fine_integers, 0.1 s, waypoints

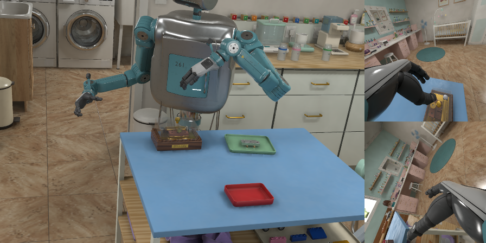R 299 -418 838, 64 76 11, 73 -55 -41, 96, tips 15 -12 123, 21 106 124, 4 106 125. L 459 66 1075, -19 -47 -86, -93 37 0, 40, tips 15 -19 125, 24 -75 126, 7 -74 125. Base. Camera 2238 413 1680, -90 -18 -39, -23 97 9
29918,-41839,83765,-16075,-3671,-14658,9600,1502,-1200,12308,2122,10562,12426,404,10631,12533,45880,6587,107528,14999,-22065,4064,4033,1546,-1915,12475,2358,-7481,12587,660,-7413,12498,0,0,0

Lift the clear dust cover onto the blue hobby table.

29914,-41830,82770,-16098,-3649,-14650,9600,1500,-1198,12309,2123,10560,12426,403,10630,12534,45878,6596,106526,15010,-22030,4103,4113,1560,-1845,12493,2354,-7495,12590,665,-7435,12504,6,22,-3
